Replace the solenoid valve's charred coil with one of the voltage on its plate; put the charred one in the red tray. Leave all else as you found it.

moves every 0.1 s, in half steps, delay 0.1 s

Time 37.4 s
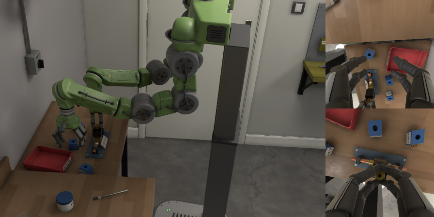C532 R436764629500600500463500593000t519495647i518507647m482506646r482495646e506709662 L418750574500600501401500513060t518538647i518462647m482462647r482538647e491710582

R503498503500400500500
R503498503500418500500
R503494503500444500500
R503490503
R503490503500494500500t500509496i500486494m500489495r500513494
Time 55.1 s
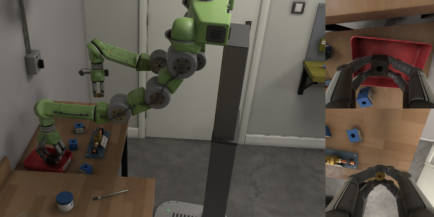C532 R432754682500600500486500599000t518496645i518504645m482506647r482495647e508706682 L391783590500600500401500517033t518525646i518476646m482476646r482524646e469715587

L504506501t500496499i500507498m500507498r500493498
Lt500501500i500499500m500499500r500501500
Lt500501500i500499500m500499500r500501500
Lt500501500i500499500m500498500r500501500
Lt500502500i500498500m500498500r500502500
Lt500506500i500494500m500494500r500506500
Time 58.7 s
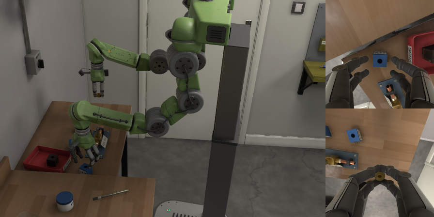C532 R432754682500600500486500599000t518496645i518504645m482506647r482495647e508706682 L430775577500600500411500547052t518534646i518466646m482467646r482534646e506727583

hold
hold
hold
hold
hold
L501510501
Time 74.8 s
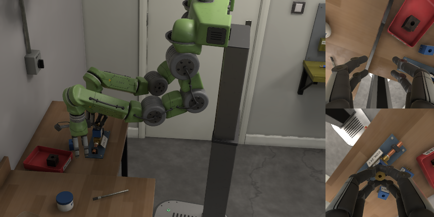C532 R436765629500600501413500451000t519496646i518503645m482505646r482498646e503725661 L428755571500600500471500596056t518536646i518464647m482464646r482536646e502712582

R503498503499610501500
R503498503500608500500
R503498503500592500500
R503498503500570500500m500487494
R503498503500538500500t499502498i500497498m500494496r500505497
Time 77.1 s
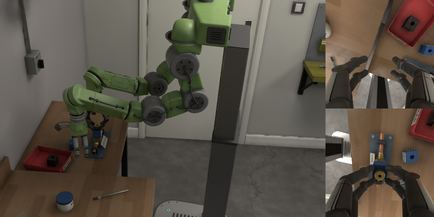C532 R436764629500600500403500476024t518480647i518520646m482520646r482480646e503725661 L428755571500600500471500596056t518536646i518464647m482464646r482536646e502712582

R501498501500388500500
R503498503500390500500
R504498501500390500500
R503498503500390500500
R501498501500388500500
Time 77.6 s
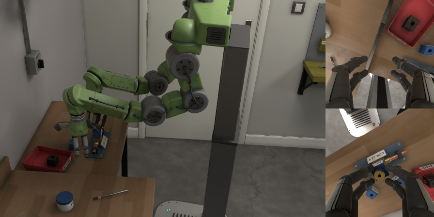C532 R436764629500600500472500404024t518480647i518520646m482520646r482480646e503723661 L428755571500600500471500596056t518536646i518464647m482464646r482536646e502712582

R501498501500388500500
R504498501500390500500
R504498501500390500500
R503498500500390500500
R501498501500390500500
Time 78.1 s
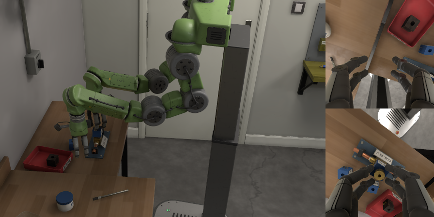C532 R436764628500600500568500427024t518480647i518520646m482520646r482480646e504721661 L428755571500600500471500596056t518536646i518464647m482464646r482536646e502712582

R503498503500390500500
R503498503499390501500
R501498501499388501500
R501498501500388500500
R503496503500390500500
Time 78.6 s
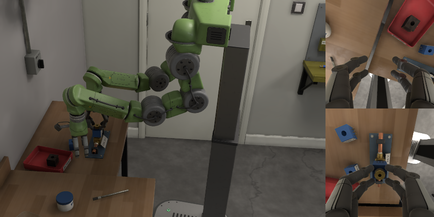C532 R436764629500600500598500522024t518480647i518520646m482520646r482480646e504718661 L428755571500600500471500596056t518536646i518464647m482464646r482536646e502712582

R504498501500390500500
R503498500500390500500
R503498500500390500500
R503498503500388500500
R503498503499388501500t500503500i500498500m500498500r500502500
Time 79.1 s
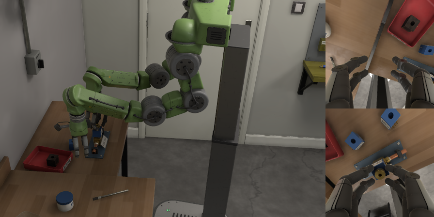C532 R436764628500600500531499595024t518480647i518520646m482520646r482480646e505714661 L428755571500600500471500596056t518536646i518464647m482464646r482536646e502712582

R503498503499390501500t500505500i500495500m500495500r500504500
R501498501500390500500t500505500r500504500
R501498501500390500500t500505500i500495500m500495500r500505500
R503500500500392500500t500505500i500495500m500495500r500505500
R504500501500408500500t500505500i500495500m500495500r500505500
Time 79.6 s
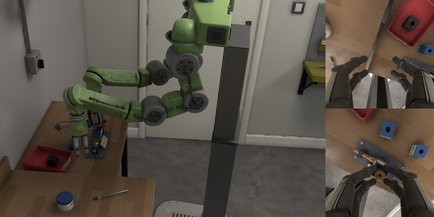C532 R436764629500600500435500576011t518487647i518514647m482514647r482486646e506710662 L428755571500600500471500596056t518536646i518464647m482464646r482536646e501712582

R503498503500430500500t500505500i500495500m500495500r500505500
R503498503500462500500t500505500i500495500m500495500r500505500
R501498501t500505500i500495500m500495500r500505500
R501500501500498500500t500504500i500495500m500495500r500505500
Rt500502499i500498499m500498499r500501499
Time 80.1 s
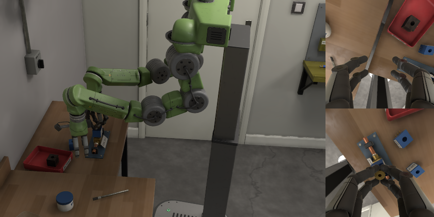C532 R436764629500600500414500550000t518494647i518508647m482508647r482492647e506709662 L428755571500600500471500596056t518536646i518464647m482464646r482536646e502712582

Rt500506497i500493497m500493497r500507497
R501498501500506500500t500509496i500488495m500488495r500512495
R501498501499528501500i500489496m500490496r500510496
R501498501499554501500
R503498500500580500500
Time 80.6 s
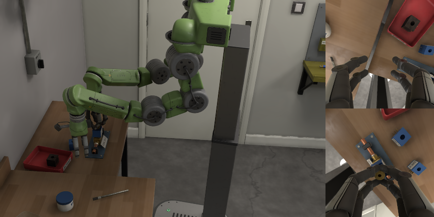C532 R436764629500600500426500567000t518495647i518506647m482506646r482494646e506710662 L428755571500600500471500596056t518536646i518464647m482464646r482536646e501712582

R503498500500600500500i500490495
R501498501500610500500i500489495m500490495r500509496
R503498503500612500500t500509496i500488494m500488495r500511495
R503498500500612500500t500510495i500487493m500487494r500512494
R503498500500610500500i500486493
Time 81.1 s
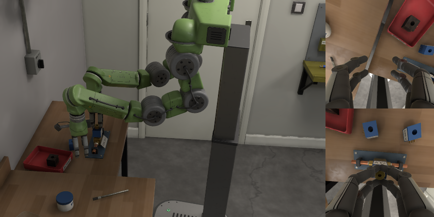C532 R436764629500600500515500599000t519495647i518506647m482506646r482494646e505713662 L427755571500600500471500596056t518536646i518464647m482464646r482536646e501712582

R503498503500610500500
R503498503501612501500
R503498500501612501500
R503498500500610500500
R504498501500610500500
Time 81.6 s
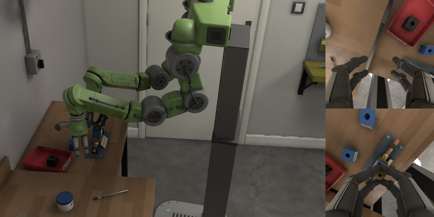C532 R436764629500600500593500537000t519495647i518506646m482506646r482495646e504717661 L428755571500600500471500596056t518536646i518464647m482464646r482536646e502712582

R501498501500610500500
R503498500500612500500
R504498501499612501500
R503498500499612501500
R501498501500610500500
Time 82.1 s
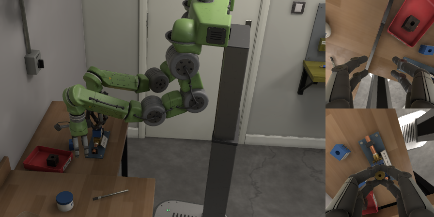C532 R436764629500600500579500439000t519495647i518506646m482506646r482495646e504721661 L428755571500600500471500596056t518536646i518464647m482464646r482536646e502712582

R503498500500610500500
R503498500500610500500
R501498501500610500500
R503498503500612500500
R503498500500612500500
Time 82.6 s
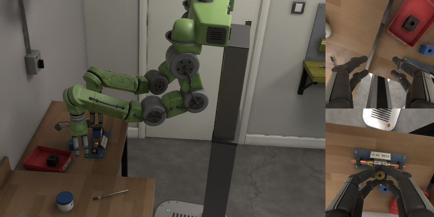C532 R436764629500600500488500401000t519495647i518506646m482506646r482495646e503723661 L428755571500600500471500596056t518536646i518464647m482464646r482536646e502712582

R503498500500610500500
R501498501500610500500
R503498503499610501500
R503498500499612501500
R503498500500612500500
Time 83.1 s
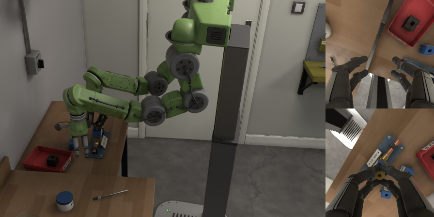C532 R436764629500600500408500460000t519495647i518506646m482506646r482495646e503725661 L428755571500600500471500596056t518536646i518464647m482464646r482536646e502712582

R503498500500610500500
R503498500500606500500
R501498501500592500500
R501498501500570500500i500487494
R504498501500540500500t500504497i500493496m500494496r500506497
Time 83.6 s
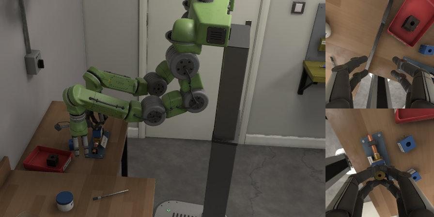C532 R436764629500600500411500545000t519495647i518506646m482506646r482495646e502726660 L428755571500600500471500596056t518536646i518464647m482464646r482536646e502712582

Rt500493499i500505499m500505499r500494500
Rt500486500i500513500m500513500r500486501
R501498501t500487501i500513501m500513501r500486501
Ri500511501r500490501
Ri500505500
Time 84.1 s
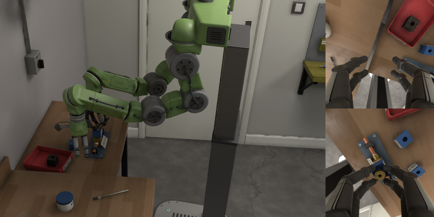C532 R436764628500600500414500551021t519481647i518518647m482519646r482482646e502726660 L428755571500600500471500596056t518536646i518464647m482464646r482536646e502712582

hold
hold
R503498503
hold
R503498503
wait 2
R503498503499474501500
R503498503499444501500
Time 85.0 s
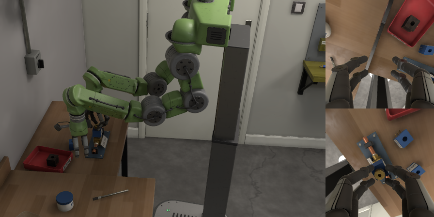C532 R436764629500600500410500544024t519480647i518520646m482520647r482480647e502726661 L428755571500600500471500596056t518536646i518464647m482464646r482536646e502712582

R504496501501418501500
R504498501501400501500
R501498501500392500500
R501498501500390500500
R501498501500388500500
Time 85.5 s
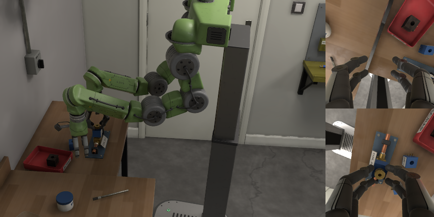C532 R436764629499600500410500456024t519480647i518520646m482520647r482480647e503725661 L428755571500600500471500596056t518536646i518464647m482464646r482536646e502712582

R504498501500388500500
R504498501500390500500
R501498501500390500500
R501500501501390499500
R501498501500390500500
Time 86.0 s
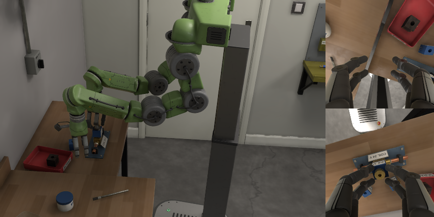C532 R436764629500600500492500400024t519480647i518520646m482520647r482480647e503723661 L428755571500600500471500596056t518536646i518464647m482464646r482536646e502712582

R504498501500390500500
R503498503500388500500
R503498503500388500500
R501498501500390500500
R501498501500390500500
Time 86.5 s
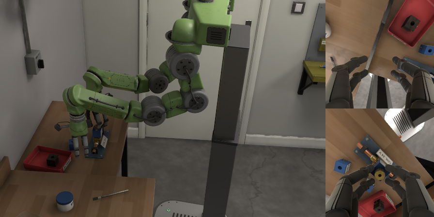C532 R436764629500600500582500443024t519480647i518520646m482520647r482480647e504720661 L428755571500600500471500596056t518536646i518464647m482464646r482536646e502712582

R504498501500390500500
R504498501499390501500
R504500501499390501500
R501498501500390500500
R501498501501390501500
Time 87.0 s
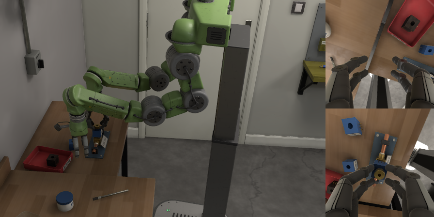C532 R436764629500600500591500541024t519480647i518520646m482520647r482480647e505717661 L428755571500600500471500596056t518536646i518464647m482464646r482536646e502712582

R501498501500388500500
R503498503500388500500
R503498503500390500500
R503500500500390500500t500504500i500498500m500497500r500503500
R503500500500390500500t500506500i500496500m500495500r500505500
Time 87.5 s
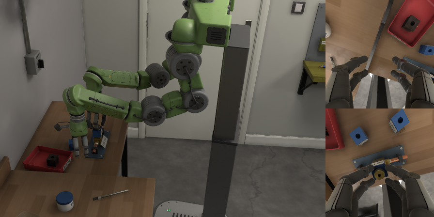C532 R436764629500600501511499599023t519481647i518520646m482520647r482480647e505714662 L428755571500600500471500596056t518536646i518464647m482464646r482536646e502712582

R504500501500390500500t500506500m500495500r500505500
R503498503499388501500t500506500i500496501m500495500r500505500
R503498503500392500500t500506500i500496501m500495500r500505500
R501500501500410500500t500506500i500495500m500495500r500505500e499478501 Le497502500
R501500501500432500500t500506500i500494500m500495500r500505500
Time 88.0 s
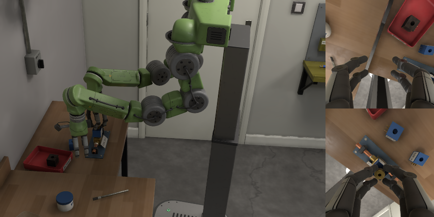C532 R436764629500600500424499565007t519491647i518514647m482512647r482488647e506709662 L428755571500600500471500596056t518536646i518464647m482464646r482536646e501712582

R501500501500462500500t500505500i500494500m500495500r500505500
R503500503500486500500i500494500m500495500r500505500
Ri500494500m500495500r500505500
R503498503t500504498i500495498m500495498r500505498
R503498503500506500500t500507497i500491496m500492496r500509496
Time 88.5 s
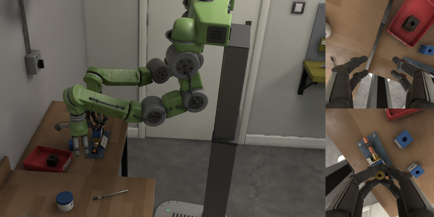C532 R436764629500600500413500550000t519495647i518508648m482507647r482493647e506708662 L428755571500600500471500596056t518536646i518464647m482464646r482536646e501712582

R503498503500528500500t500509496i500488494m500489495r500512494
R501498501500554500500t499510495i500485493m500487493r500514493
R501498501499582501500
R503498503499600501500t499509496i500488495m500489495r500512495
R503498503500608500500t500508496i500489495m500490496r500510495
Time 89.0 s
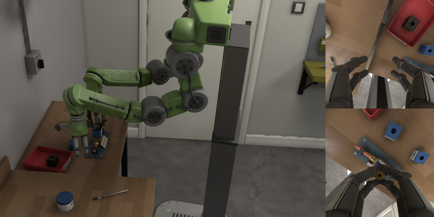C532 R436764629500600500455500589000t519496647i518507647m482505646r482494646e506711662 L428755571500600500471500596056t518536646i518464647m482464646r482536646e501712582

R501498501500612500500i500488494m500489495r500512495
R503498503500612500500t500510495i500487493m500487494r500513494
R503498503500610500500i500486493
R501498501500610500500
R501498501500610500500
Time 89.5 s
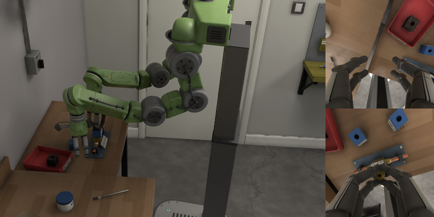C532 R436764629500600500553500584000t519496647i518507647m482506646r482494646e505714662 L428755571500600500471500596056t518536646i518464647m482464646r482536646e501712582

R503498503500612500500
R503498503501612501500
R501498501501610501500
R501498501500610500500
R503498503499612501500
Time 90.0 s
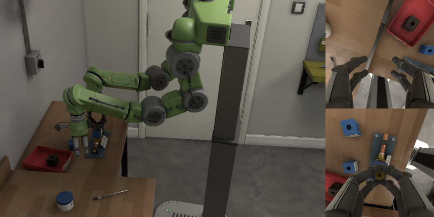C532 R436764629500600500600500497000t519496647i518507647m482506646r482494646e505718661 L428755571500600500471500596056t518536646i518464647m482464646r482536646e501712582

R503498503499612501500
R503498503500610500500
R503498503500610500500
R503498503500610500500
R503498503500612500500
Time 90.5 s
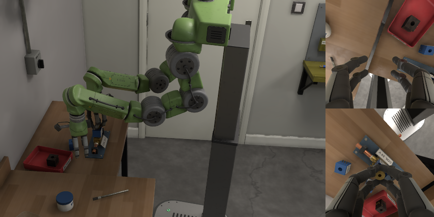C532 R436764629500600500548500412000t519496647i518507647m482506646r482494646e504721661 L427755571500600500471500596056t518536646i518464647m482464646r482536646e501712582

R503498503500612500500
R503498503500610500500
R503498503499610501500
R503498503499610501500
R503498503500612500500
